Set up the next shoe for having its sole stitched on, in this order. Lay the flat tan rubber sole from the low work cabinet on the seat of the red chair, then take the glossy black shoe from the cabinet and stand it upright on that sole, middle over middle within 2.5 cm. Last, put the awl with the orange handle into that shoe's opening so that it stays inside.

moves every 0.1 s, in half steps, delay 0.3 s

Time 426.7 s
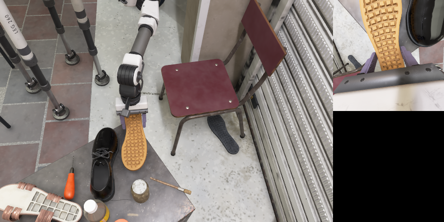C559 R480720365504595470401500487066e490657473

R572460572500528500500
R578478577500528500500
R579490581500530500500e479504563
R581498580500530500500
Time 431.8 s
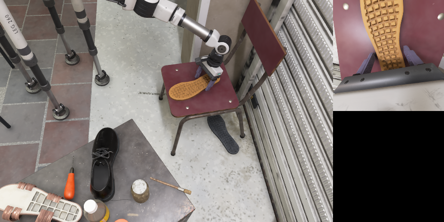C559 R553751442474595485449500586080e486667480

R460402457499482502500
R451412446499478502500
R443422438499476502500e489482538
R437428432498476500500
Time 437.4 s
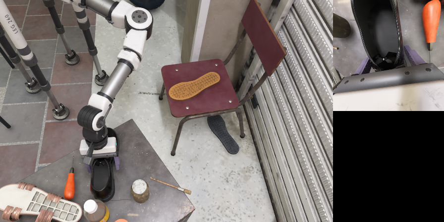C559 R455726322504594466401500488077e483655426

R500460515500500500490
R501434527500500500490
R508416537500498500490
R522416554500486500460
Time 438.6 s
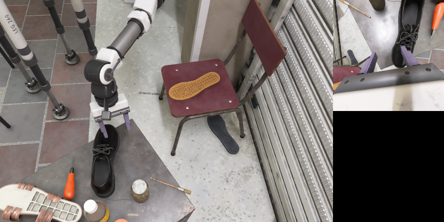C559 R472699351515594469411500454060e493640457

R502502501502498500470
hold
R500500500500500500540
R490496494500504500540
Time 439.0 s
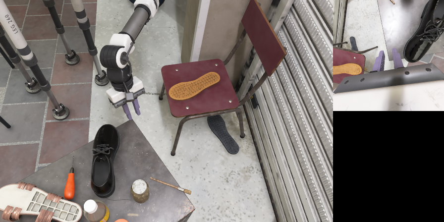C559 R481698361520594472420500440008e493639464

R477492483500512500540
R461488469500520500540
R447486456500526500540
R437484448500532500540
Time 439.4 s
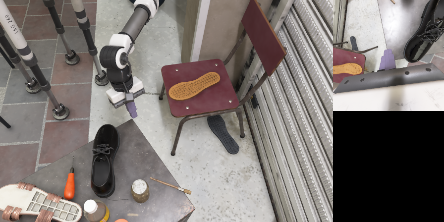C559 R480698360520594472419500442000e493639463

R430482444500534500540
R429484442500534500540
R431490441500534500540
R446500450500530500534
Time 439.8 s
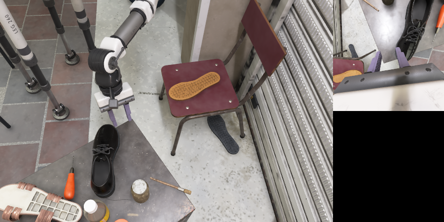C559 R470695352515594469410500457040e493638455

R463510462500522500500
R479514476500514500500
R491510490500508500500
R499504496
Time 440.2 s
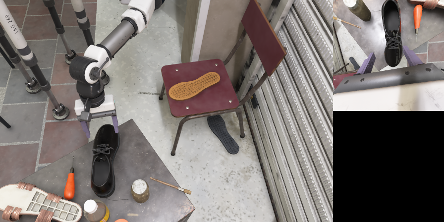C559 R456693339506594467402500482091e490637439

hold
hold
hold
R501516496
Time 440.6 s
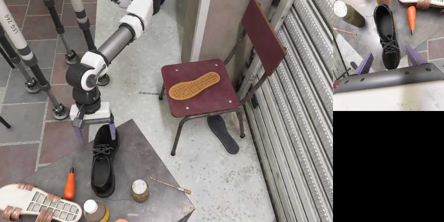C559 R454695337505594467401500487091e489638438

R501534489
R503552481500502500500
R504564476500504500500
R504574474
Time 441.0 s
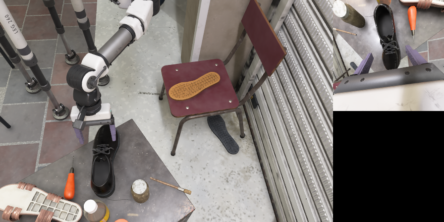C559 R454698336505594467401500486091e489640437

R503578472498502500500
R502572475
R502564477
R502548483
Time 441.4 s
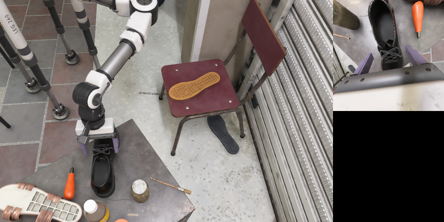C559 R455713330504594467401500489091e487648433

R501534487
R502518493
R500510498
hold
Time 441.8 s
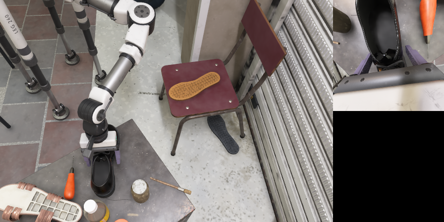C559 R455724326504594466401500489091e485654429

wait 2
R502500500500500500460
R502500500500500500460
R500500500500500500460
hold
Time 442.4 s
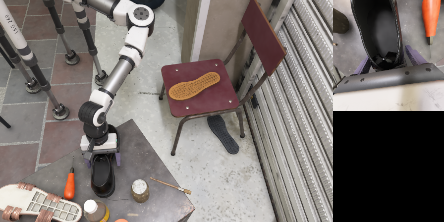C559 R455725326504594466401500489091e485654429

R500500500500500500460
R500500500500500500490
R499490502500500500490
R499472511502500500490
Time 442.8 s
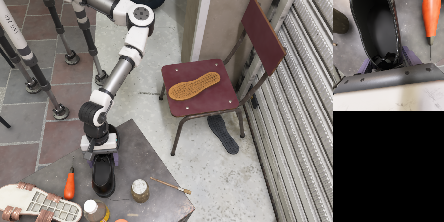C559 R455726326504594466401500489073e485654429

R501446520500500500490
R504420530500500500490
R516412545500492500500
R530418562500478500500
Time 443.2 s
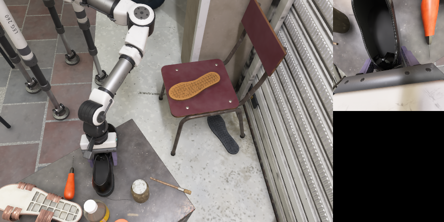C559 R455723327504594467401500489069e485653429

R548434574500468500500
R562448579500462500500
R571462583500460500500
R576476586502460500500
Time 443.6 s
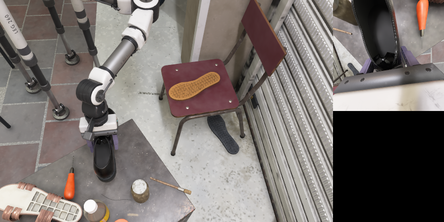C559 R460705338507594467402500479069e491642443

R580486585502460500500
R580492585500460500500
R582496584500460500500
R582498584500460500500e495504578
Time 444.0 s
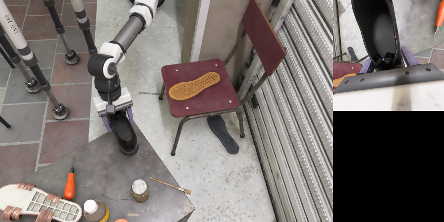C559 R474699356517594470412500452069e493638461

R579502583500460500500
R580504585500460500500
R580504585502460500500
R579506583502460501500
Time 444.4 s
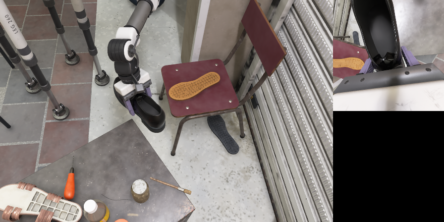C559 R491698374524594476430500428069e491639479

R579508583500460500500
R578510585500460500500
R578512585500460500500
R577514583502460500500
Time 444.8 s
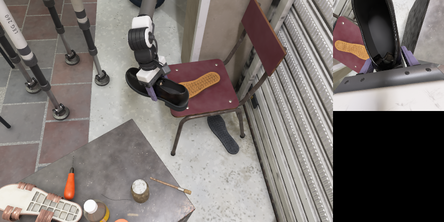C559 R508700392530594485455500411069e488639493

R577516581502460500500
R577520581500460500500
R575526582500460500500
R572534581500460500500
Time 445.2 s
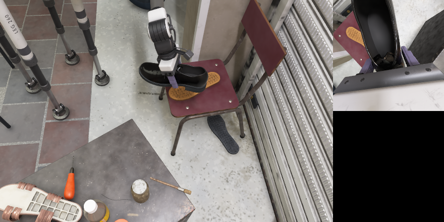C559 R524703410533594494483500401069e484641502

R569544575500462500500
R564556570500462500500
R553572561502460500500
R541586547501460498500
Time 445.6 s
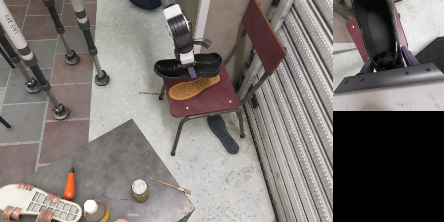C559 R540710427533594504512500401069e481645506

R526588530500464498500
R512574515500472500500
R503552505500482500500
R500526502500490500500
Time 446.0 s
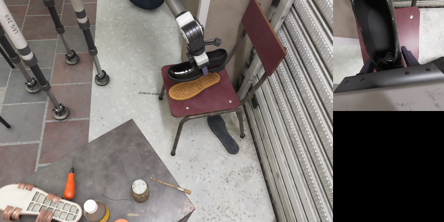C559 R550724439531594513537500407069e481651504

R500510500500496500500
R500500498
hold
hold
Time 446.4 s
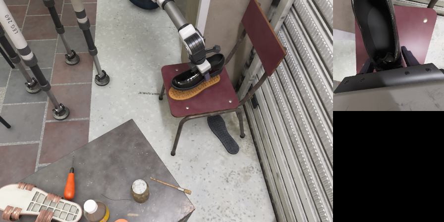C559 R552736441529594517552500414069e482658501

hold
R500514500
R500532500
R500544498
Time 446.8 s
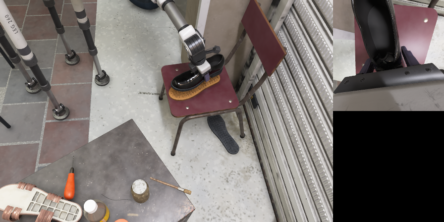C559 R552736441529594517552500414069e482658501

R500544500
R498538500
R498528500
R500516500
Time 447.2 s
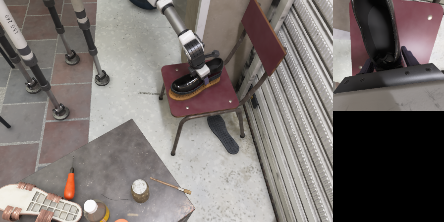C559 R552745441529594518552500414069e482662499

R500506500
R500500498
hold
hold
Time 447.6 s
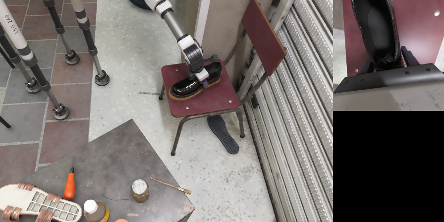C559 R552749441529594517552500414069e481665498

R500500500500500500521
hold
hold
hold
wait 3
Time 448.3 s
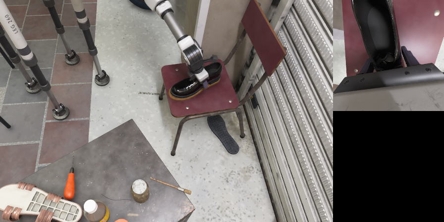C559 R552750441529594518552500414072e481665498

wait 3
R493480496
R485458491
R478432487
R470416481
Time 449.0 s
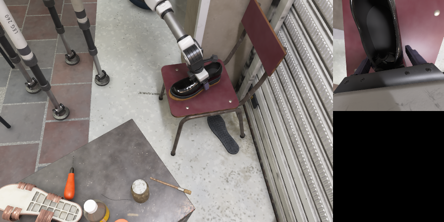C559 R552749441529594518552500414090e481665498

R461408471500508500500
R452412459500518500500
R444420450500526500500
R438426444500532500500
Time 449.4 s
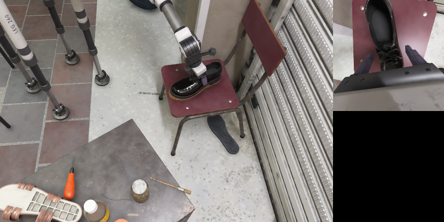C559 R546734438529594517551500414090e482659501

R432434437500536502500
R429440432500536502500
R428448428500534500500
R427452426500534500500
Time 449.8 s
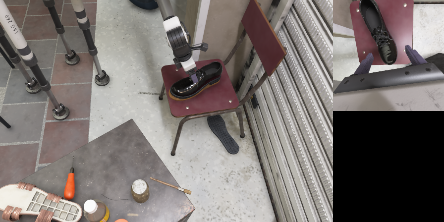C559 R532715425533594510529500404090e483648503

R425458424498536500500
R425462424498536500500
R424464422500536500500
R422468421500536500462
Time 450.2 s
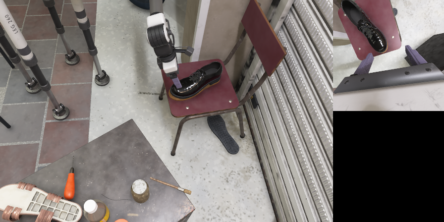C559 R517705409534594501504500400090e486642498

R422468421500536500500
R420470423500534500500
R420472421498534500500
R420476421498536500500
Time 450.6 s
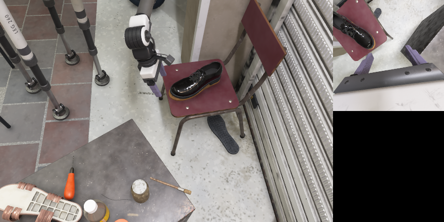C559 R500698392534594492477500403090e490639487

R419478420500536500500
R419480420500536500500
R419482420498534500500
R418484420498534500500
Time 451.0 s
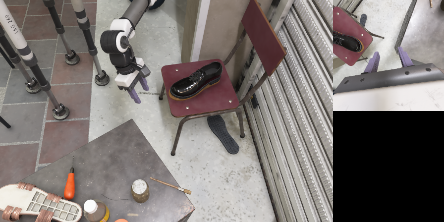C559 R483692375531594483453500412052e492636471

R418488420500536498500
R418492420500536498500e490502412
R418496420498536500500e483508411
R417498418498536500500
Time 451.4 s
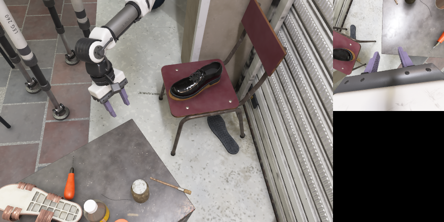C559 R466689358526593476432500427052e492634452

R417504418498536500500
R419510420500534500500
R423520419500534500500
R427530418498536499500
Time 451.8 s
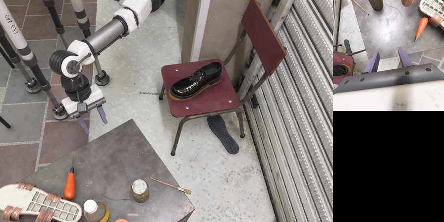C559 R448689340519593469415500447052e488635433

R436544419498536499500
R448558427498534500500
R467560444498528500500
R484554463498522500500
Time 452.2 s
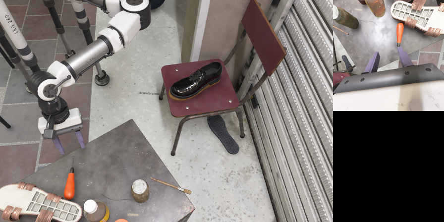C559 R433695323511593465404500471052e480639416

R495534481498514500500
R500518492
hold
R502502500500500500500
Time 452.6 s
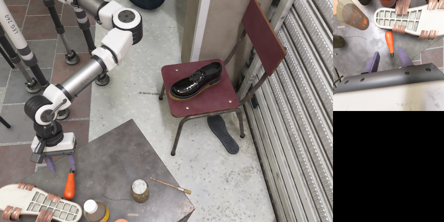C559 R428706314504593464401500488052e476645410

R500500500
hold
R500502500
R500514494
R500532485
R500554477
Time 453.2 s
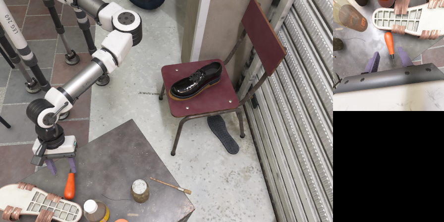C559 R428706313504593464401500488052e476645410

R499568473
R499572473
R502566475
R503552479
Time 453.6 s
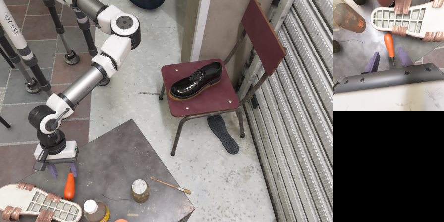C559 R429715310504593464401500488052e473651407

R502538485
R502520491
R499510496
hold
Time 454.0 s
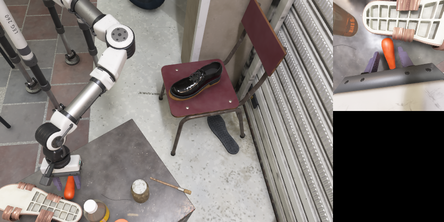C559 R429727305504593464401500488052e469656404

hold
hold
R502500500500502500460
R502500500500502500460
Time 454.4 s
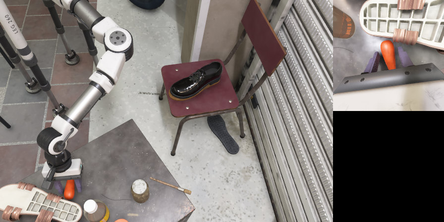C559 R429730304504593464401500488052e468657403

R500500500500500500460
R500500500500498500460
R500500500500500500468
hold
R499490504
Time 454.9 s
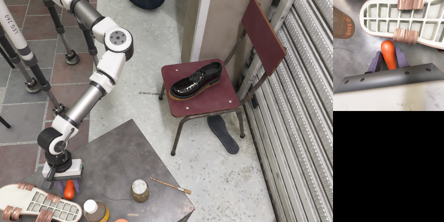C559 R429730304504593464401500489032e468657403

R499474513
R499450521
R502428531
R511416545500494498500
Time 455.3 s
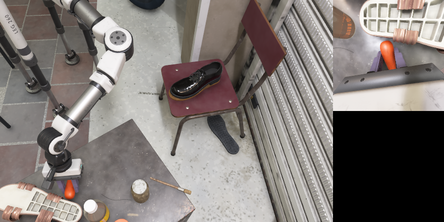C559 R429728305504593464401500489031e469656404

R528416559499486496500
R547428571498480492500
R563442577498474490500
R574458580496470491500
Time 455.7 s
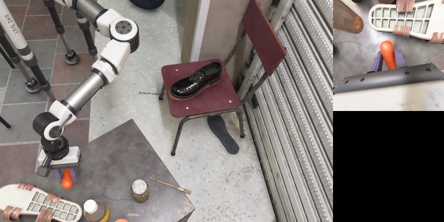C559 R430713313506593463401501486031e476647411

R582472580496468491500
R585480581496468491500
R587486581498470490500
R589492580498470490500
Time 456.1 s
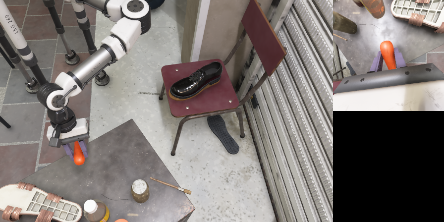C559 R444702329519591462406506467031e485640427

R590498578496470491500
R590498578495470489500
R590498578495468489500
R588498579496468491500
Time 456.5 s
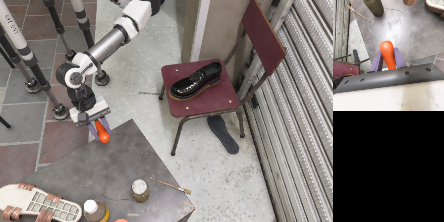C559 R460699344532588465414510449031e490638440

R588500579496470491500
R588498579497470488500
R588498579497470488500
R589500580496470491500
